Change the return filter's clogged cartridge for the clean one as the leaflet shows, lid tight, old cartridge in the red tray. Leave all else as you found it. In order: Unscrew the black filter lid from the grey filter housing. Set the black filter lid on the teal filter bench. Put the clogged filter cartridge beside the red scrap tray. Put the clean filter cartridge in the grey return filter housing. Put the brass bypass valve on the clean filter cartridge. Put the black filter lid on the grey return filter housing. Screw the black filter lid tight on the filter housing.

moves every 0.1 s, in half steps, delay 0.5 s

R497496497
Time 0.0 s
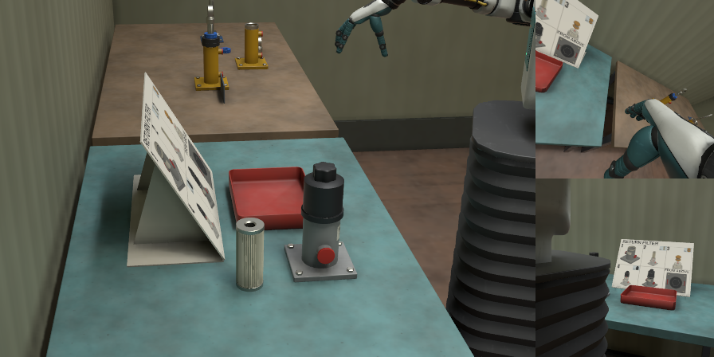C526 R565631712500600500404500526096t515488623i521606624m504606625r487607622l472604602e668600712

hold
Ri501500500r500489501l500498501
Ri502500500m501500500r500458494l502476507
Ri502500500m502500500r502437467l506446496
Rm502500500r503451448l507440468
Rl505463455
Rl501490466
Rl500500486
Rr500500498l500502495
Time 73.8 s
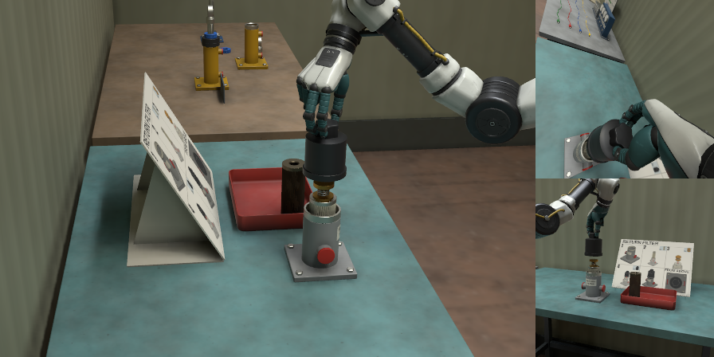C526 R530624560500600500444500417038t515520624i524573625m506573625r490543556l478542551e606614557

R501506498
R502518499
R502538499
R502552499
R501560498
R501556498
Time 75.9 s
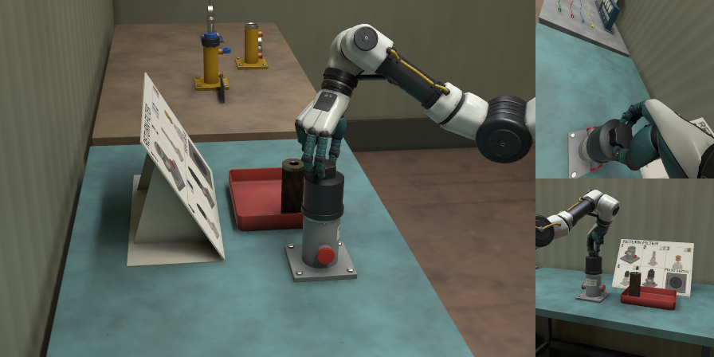C526 R530645560500600500444500417038t515520624i524573625m506573625r490543556l478542550e611623556

R501500498500614500500
R501500498500622500500
R501500498501624502500
R499500498501626502500
R501498498502626499500
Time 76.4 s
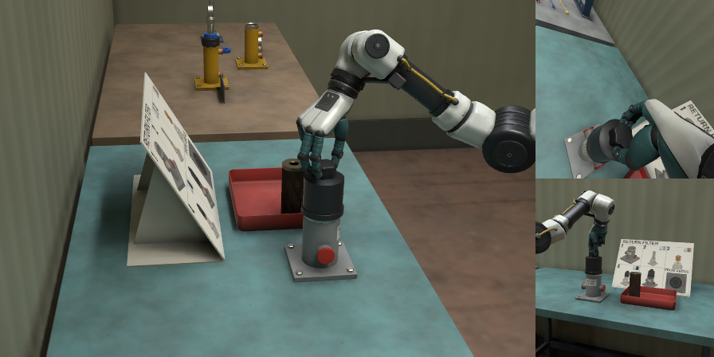C526 R530645560500600500423500437038t515520624i525573625m507573625r490543556l478542551e614628556

R499498498502626499500
R499498498502626499500t504531491
R502498499502626499500
R502498499502624499500
R501498498502622499500
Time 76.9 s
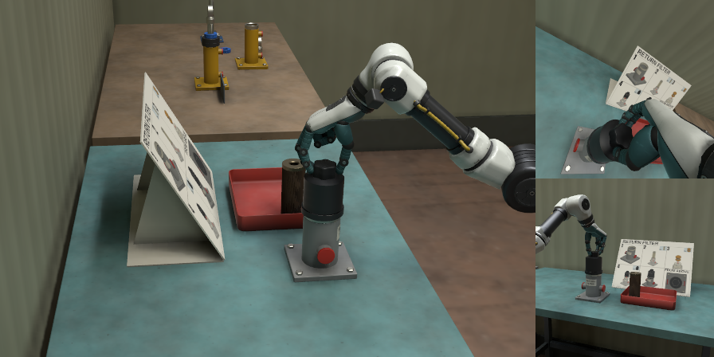C526 R530645560500600499405500531038t514520624i524572625m507572625r490543556l478542550e619640540

R501498498502612499500t506531491i498486497
R501496498502590499500
R504498499502562499500t504517497i499492499m499492498
R502498499502532499500t500502500i500499500m500499500
R502498499500508500500t499498500i500502500m500502500
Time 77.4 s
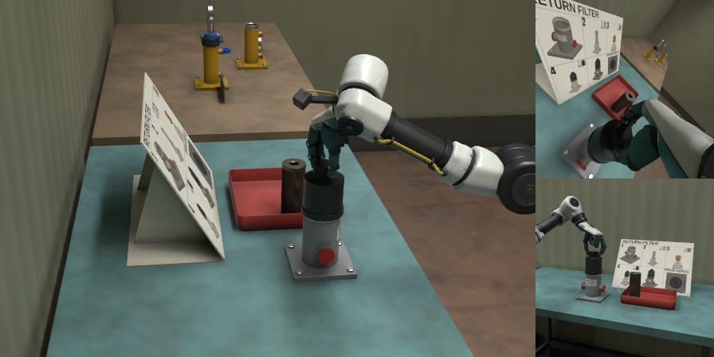C526 R530645560500600499477501597038t513520624i524572625m507572625r490543556l478542550e609632523

R501498498500490500500t500496500i500504500m501504500
R503498497501472502500t501491500i500509500m500509500r500499502l500499501
R503498497501444502500t502492500m500509500r500498504l500499503
R503496497500418500500t502496500i499505500m500504500r500496505l500498506
R504496499500394500500t501500500r500498506l501499505
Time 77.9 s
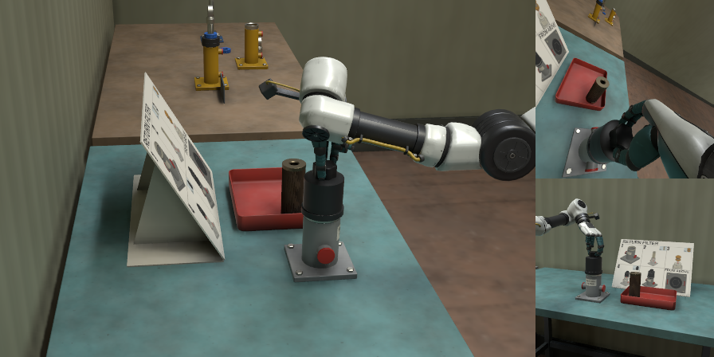C526 R530645560500600500532500595040t513518624i525573626m506574625r490543556l478542551e599616522

R504496499500382500500t501502500m500499500r500500504l500500502
R504496499500378500500r500501503l500500502
R501496498502376499500r500500502
R501496498501376502500r500500502
R501496498501374502500r500500502l501500502
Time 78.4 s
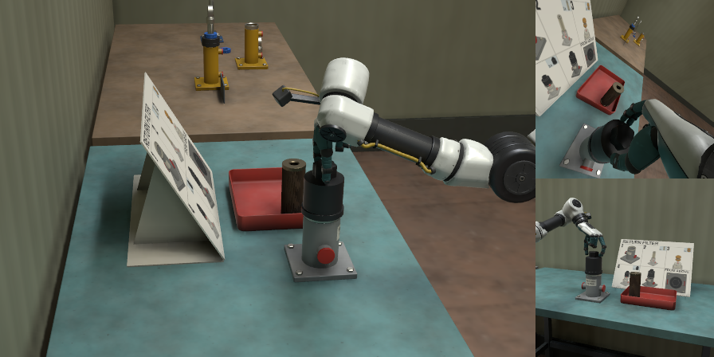C526 R530645560500600499499501600058t514510624i524582626m507583625r490541559l478540554e604626521

R501494498500374500500
R502494499500374500500
R502496499498376499500
R504496499498376499500
R503496497498374499500
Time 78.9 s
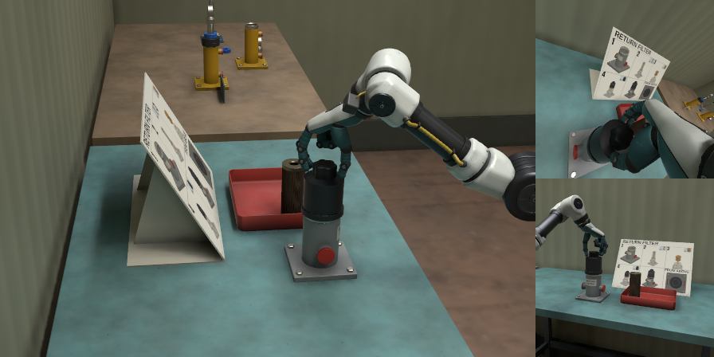C526 R530645560500600500410500544056t515512624i524582626m507582625r490540565l478539558e616639531

R501494498496382499500
R501494498496400499500
R502494499498414501500
R503494497500428500500t500508500i500492500m500492500
R503494497500450500500t500512500i500488500m500488500
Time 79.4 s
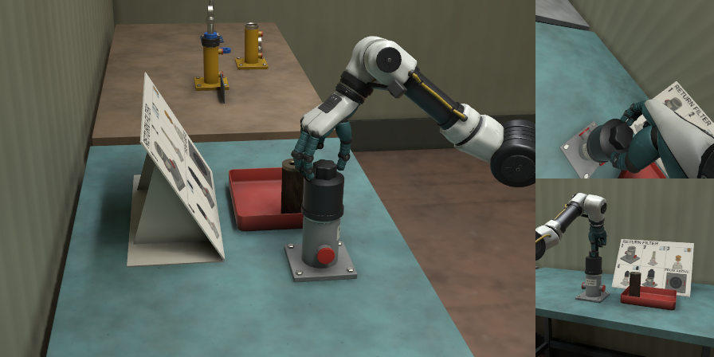C526 R530646560500600502416501445056t515512624i524582626m507582625r490540566l479540559e618633553

R505494496500472500500t500512500i500488500m500488500
Rt500504499i500497499m499499499
Rt501518496i499492498m499495498r500500498l500500498
Rt503530491i498486496m499488495r500500497
Rt503533489i498483496m500485495r500500497l501500497
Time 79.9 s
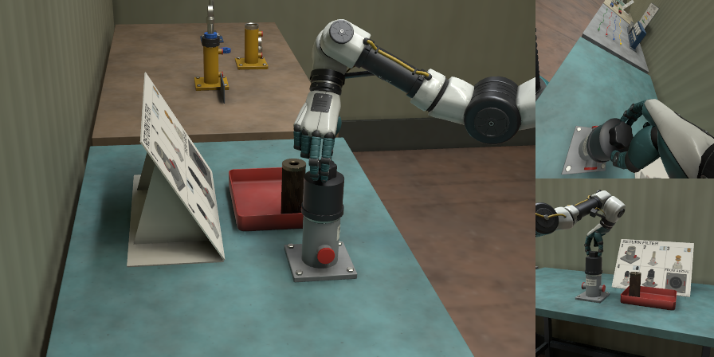C526 R530645561500600500477500403047t515516624i524578626m507577625r490540566l479539559e604613554

Rt503534489i498480495m500483495r500500497
Rr500500497l501501498
Rr500500497l500500498
R505494496r500500497l500500498
Rt503532489i498481495l500500498
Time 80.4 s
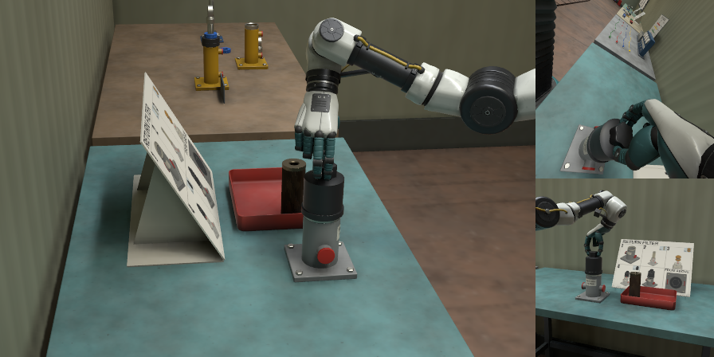C526 R530645561500600500485500401038t515521624i524574625m506574625r490540564l479540558e601608553

R505494496t503531490i498482496m500485495r500501497l500501498
Ri498483496l500501498
Rt503530491m500486495
Rt503529491r499501499l500501499
R505494496500516500500l500501499
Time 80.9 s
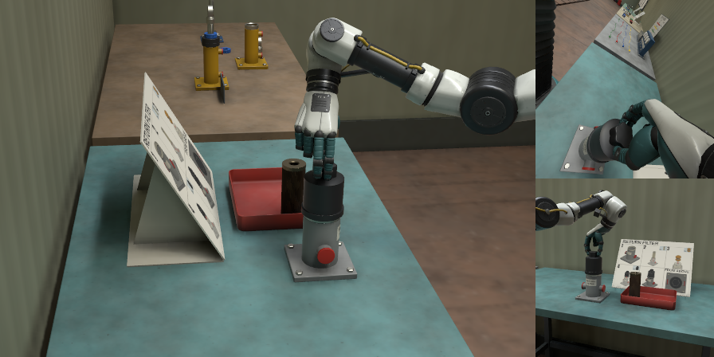C526 R530645560500600500485500401037t515521624i524574625m506573625r490540560l479540554e601608553

R505494496500538500500
R505496496500566500500i499484496r500501499
R503494497500586500500
R503494497500600500500
R503496497501610502500t505528492m499486496
R503496495501618502500
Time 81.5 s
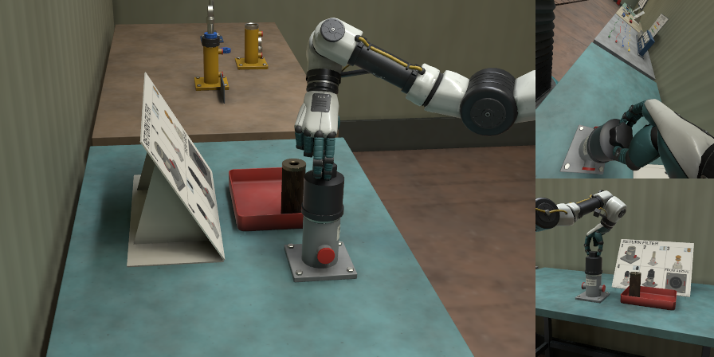C526 R530645560500600500482500402038t514521624i523573626m506573625r490542557l478542551e602610553

R503496495501626502500t506528492
R503496495500628500500
R501496496500626500500
R501496496502626499500
R501496496502626499500
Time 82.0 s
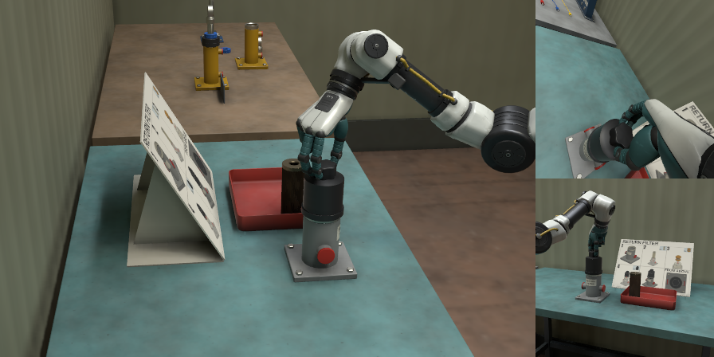C526 R530645560501600500429500429037t513521624i525573625m506573625r490542556l478542551e616629556

R501496496502626499500
R501496496502626499500
R501494496502626499500
R501494496502624499500
R499494496502616499500
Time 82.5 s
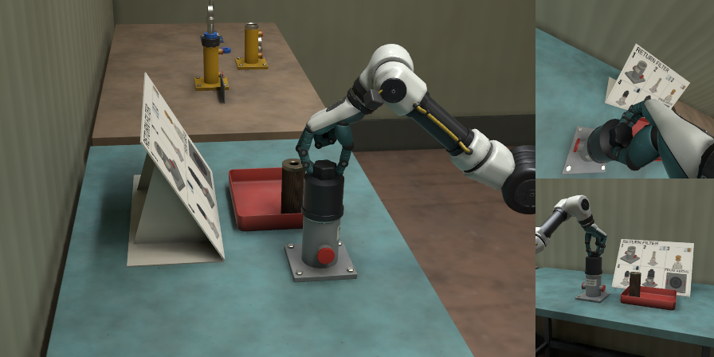C526 R531645561500600499403500524038t514520624i524573625m506573625r490542556l478542551e618640537

R499494498502598499500
R501494498502574499500t503520496i498489498m500491498
R501494498502540499500t501506499i499497499m500497499
R501494498499512498500t501499500i500501500m500501500
R501494498499494498500t501497500i501503500m500503500
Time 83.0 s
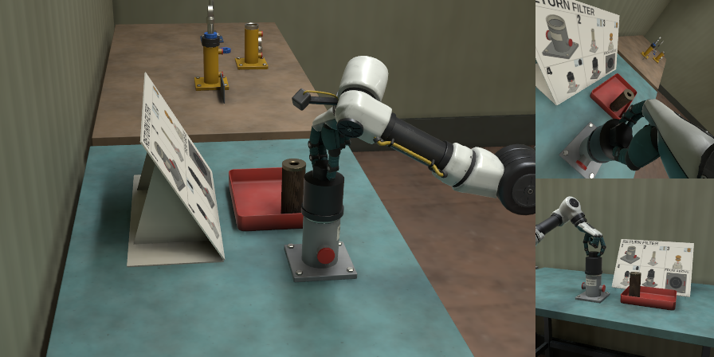C526 R531646560499600499481501598038t515520624i524573625m506572625r490542556l478542551e608630522

R501494498500478500500t501494500i501505500m500505500
R501496498500452500500t501491500i500509500m500510500r500498503l500500503
R503498497500426500500t501494500i499506500m500506500r500498506l501498505
R504498499500400500500t501498500i499502500l500499503
R504496499500386500500t500501500m501500500r500500502l501498504
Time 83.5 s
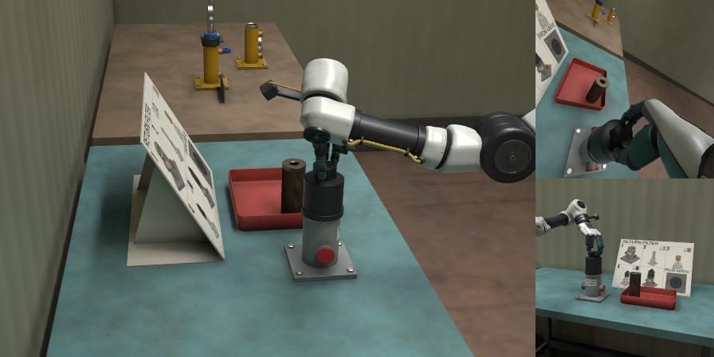C526 R531646560500600500532500595040t513519624i524574625m506574625r490542556l478542551e599617522

R504496499501378502500r500500502l500499504
R501496498501376502500r500500502l501499503
R501496498501376502500r500500502l500500502
R501496498500374500500r500500502
R501496498500374500500r500500502
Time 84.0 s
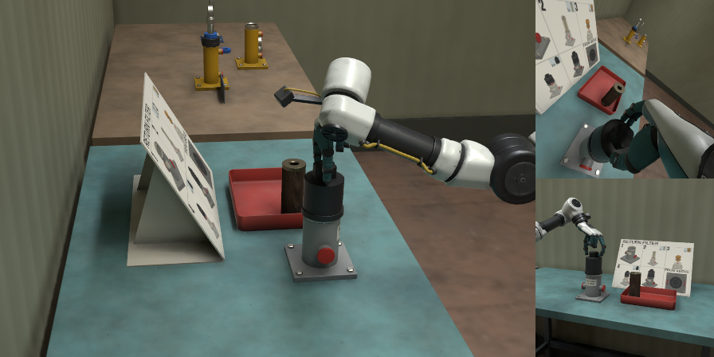C526 R530645560500600499496501600057t515511624i524582626m506582625r490540560l478541555e606628522

R501496498500374500500r500500502
R503496497498376501500
R503496497498376499500
R504496499498374499500
R502494499498378499500
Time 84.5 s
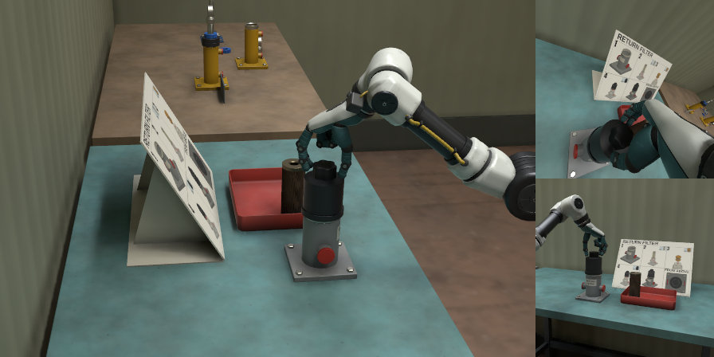C526 R530645560500600500408500540056t515512624i524582626m507582625r490540564l478539559e617640534

R502494499496394501500
R501494498498410501500
R503494497498422501500t500505500i500495500m500495500
R503494497500442500500t500512500i500488500m500488500
R505494496500466500500t500512500i500488500m500488500
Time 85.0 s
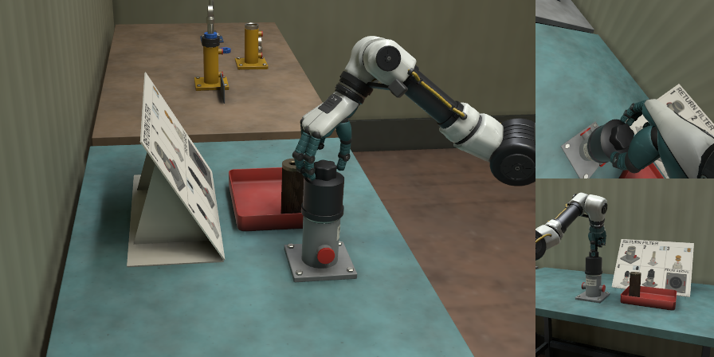C526 R531646560500600501419501442056t515512624i524582626m507582625r490540566l478539559e616631554

R505496496500486500500t500502500i500498500m500498500
Rt501514497i499495498m500496498r500500498l501500499
Rt503528493i499488497m499490496r500500497l501500497
Rt504535488i498483495m499485494r500500497
Rt503533489i498483496r500500497l501500497
